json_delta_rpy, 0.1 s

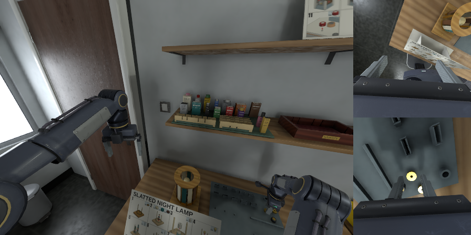R 454 -573 804, 0 0 -100, 81 -59 0, 37. L 457 185 1260, 0 0 -100, 0 -100 0, 110. Base. Camera 65 -6 1592, 91 -5 -41, -5 -100 0

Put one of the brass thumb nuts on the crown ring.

{"right": {"position": {"x": -0.2, "y": 0.2, "z": -10.0}}, "left": {"position": {"x": -0.2, "y": 0.4, "z": 0.0}}}
